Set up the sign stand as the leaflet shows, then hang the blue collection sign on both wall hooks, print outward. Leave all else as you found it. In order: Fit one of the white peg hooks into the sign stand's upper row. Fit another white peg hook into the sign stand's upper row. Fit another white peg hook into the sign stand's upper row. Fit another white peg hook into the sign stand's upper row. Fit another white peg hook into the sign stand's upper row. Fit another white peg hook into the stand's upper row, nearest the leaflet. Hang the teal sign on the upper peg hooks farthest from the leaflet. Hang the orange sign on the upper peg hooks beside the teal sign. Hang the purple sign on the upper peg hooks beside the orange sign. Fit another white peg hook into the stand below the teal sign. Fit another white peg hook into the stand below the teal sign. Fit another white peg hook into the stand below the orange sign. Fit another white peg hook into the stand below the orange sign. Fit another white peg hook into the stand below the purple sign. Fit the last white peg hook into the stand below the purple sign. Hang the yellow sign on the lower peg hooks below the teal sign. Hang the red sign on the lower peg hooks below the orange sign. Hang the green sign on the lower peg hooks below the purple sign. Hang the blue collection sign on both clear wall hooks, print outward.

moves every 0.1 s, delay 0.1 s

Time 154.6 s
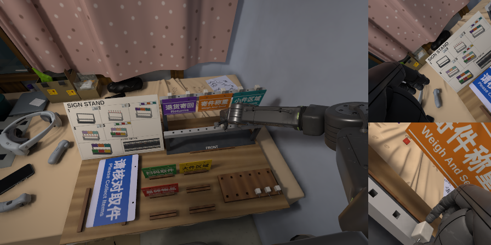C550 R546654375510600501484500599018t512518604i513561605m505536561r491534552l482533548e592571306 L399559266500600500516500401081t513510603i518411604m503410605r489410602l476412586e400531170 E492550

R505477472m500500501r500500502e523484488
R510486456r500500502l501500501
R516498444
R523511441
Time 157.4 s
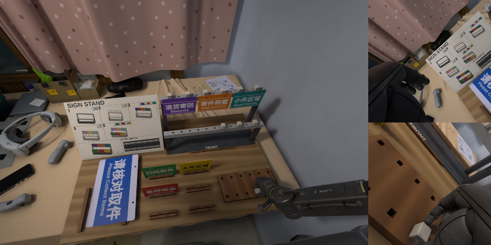C550 R581686310510599501484500599014t513521604i513558605m505536562r491534555l482533550e618578274 L399559267500600500516500401081t513510603i518411604m503410605r489410602l476412586e400531170 E492550

Rt500502500i500497500
Rt500505500i500495500
hold
Rt500504500i500495500
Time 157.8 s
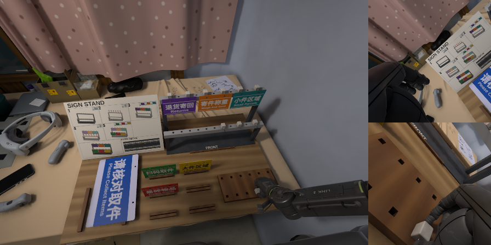C550 R581686310510599501484500599014t513521604i513558605m505536562r491534555l482533550e618579274 L399559267500600500516500401081t513510603i518411604m503410605r489410602l476412586e400531171 E492550

Rt500504500i500495500
Rt500499500i500499500
Rt500504499i501495499m500500499r500500499l500500499
Rt501509497i502491497m500500497r500500498l500500498
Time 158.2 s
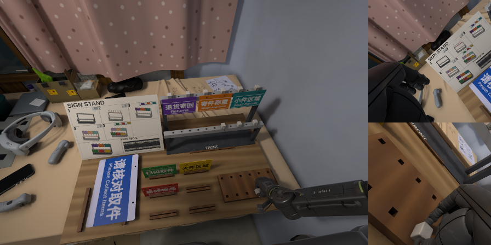C550 R581686310510599501484500599009t513523605i513554606m505536562r491534555l482533550e618579274 L399559267500600500516500401081t513510603i518411604m503410605r489410602l476412586e400531171 E492550

Rt501512496i502489496
Rm500500497r500500498l501500498
Rt501512497i501488497m500500497r500500498l501500498
Ri501488497r500500498
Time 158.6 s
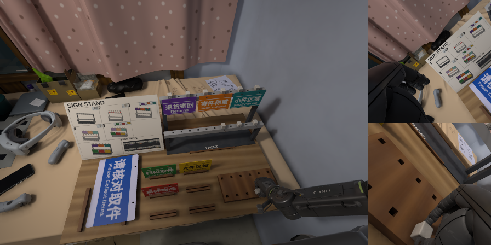C550 R581686310510599501484500599007t513525604i513553605m506536559r492534553l482533548e618579274 L399559267500600500516500401081t513510603i518411604m503410605r489410602l476412586e400531171 E492550

Rm500500497r500500498l500500498
Ri502488496r500500498l500500498
R500498500
R500493500m500500498r500500498l500500498
R500487500
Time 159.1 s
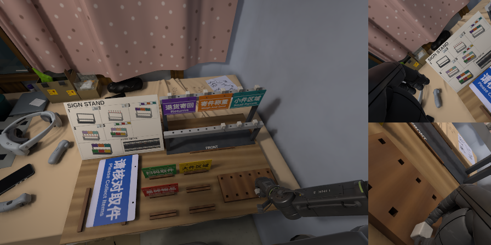C550 R581686310510599501484500599007t513525604i513553605m506537556r492533551l482533546e618579274 L399559267500600500516500401081t513510603i518411604m503410605r489410602l476412586e400531171 E492550

R500479499
R499474500m500501498r500501499l500501499
R492467506
R484464515
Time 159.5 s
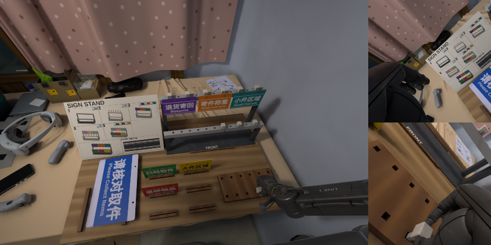C550 R581680310511599502484500599007t513525604i513552605m506537554r492534549l482533544e621574272 L399559267500600500516500401081t513510603i518411604m503410605r489410602l476412586e400531171 E492550

R472465527e498489512
R462469536r500501499l500501499
R456472542
R453473544
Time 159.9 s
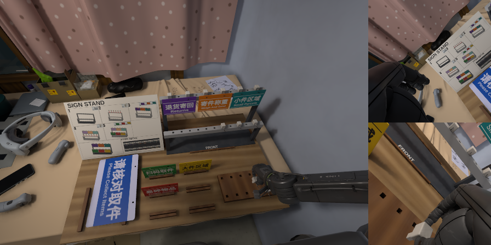C550 R572668318510599502484500599007t513525604i513552605m506538553r492534548l482534543e621570275 L399559267500600500516500401081t513510603i518411604m503410605r489410602l476412586e400531171 E492550

R453473545
R454474544r499501499e473500539
R454473544
R453473543501500500500
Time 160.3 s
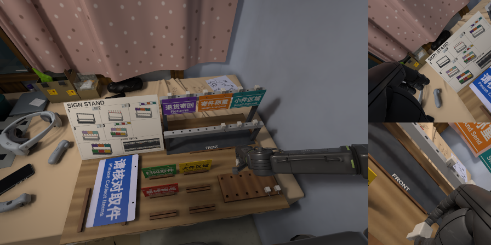C550 R556659334511599501484501599007t513525604i513552605m506538553r492535547l482535543e613571287 L399559267500600500516500401081t513510603i518411604m503410605r489410602l476412586e400531170 E492550

R453473544
R454473544
R457475547
R461480549e459494531
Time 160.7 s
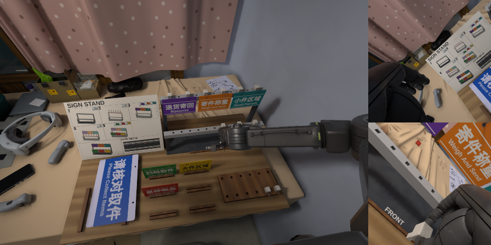C550 R539650349511599502484500599007t513525604i513552605m506538553r491536547l481535543e601571300 L399560267500600500516500401081t513510603i518411604m503410605r489410602l476412586e400531170 E492550

R472488550e461495526
R482496547
R492505535
R498511521
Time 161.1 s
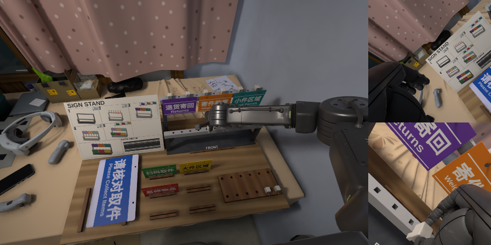C550 R527645366511599501484501599007t513525604i513552605m506538553r491536547l481535543e587570309 L399560266500600500516500401081t513510603i518411604m503410605r489410602l476412586e400531170 E492550

R501510509
hold
hold
hold
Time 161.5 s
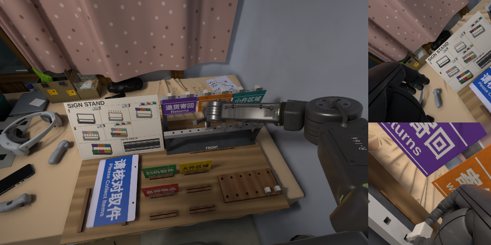C550 R526648372511599502484500599007t513525604i513552605m506538553r491536547l481535543e583572310 L399560266500600500516500401081t513510603i518411604m503410605r489410602l476412586e400531170 E492550

hold
R501501499
R501502499
R502503499
R501503499
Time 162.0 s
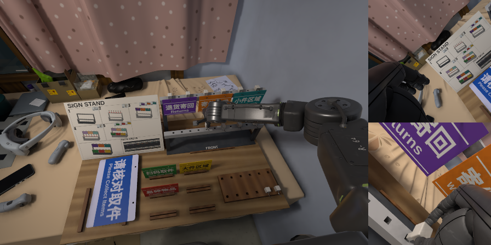C550 R526649372511599502484500599007t513525604i513552605m506538553r491536547l481535543e583572310 L399560266500600500516500401081t513510603i518411604m503410605r489410602l476412586e400531170 E492550

R501503499
R501503499
R501503499
hold
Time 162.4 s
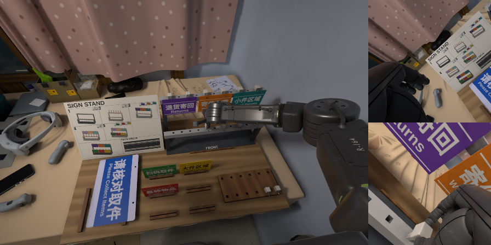C550 R527650372511599502484500599007t513525604i513552605m506538553r491536547l481535543e583573310 L399560266500600500516500401081t513510603i518411604m503410605r489410602l476412586e400531170 E492550

hold
hold
R501503499
R501507499
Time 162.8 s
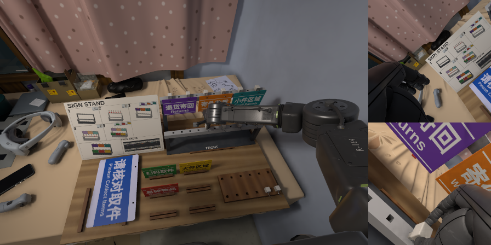C550 R527651372511599502484500599007t513525604i513552605m506538553r491536547l481535543e583573310 L399560266500600500516500401081t513510603i518411604m503410605r489410602l476412586e400531170 E492550

R501510499
R501510499t501509498i501492498
R501507499t500503499i500497499
Rt500499500i500501500
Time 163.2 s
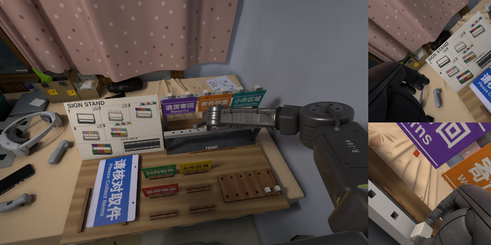C550 R527654372511599502484500599008t513525604i513553605m506538553r491536547l481535543e582575310 L399560266500600500516500401081t513510603i518411604m503410605r489410602l476412586e400531170 E492550

Rt500499500i500501500
Rt500498500i500502500
Rt500498500i500502500
Rt500494500i500506500m500500501r500499501l500500501
Rt500494500i500506500m500499505
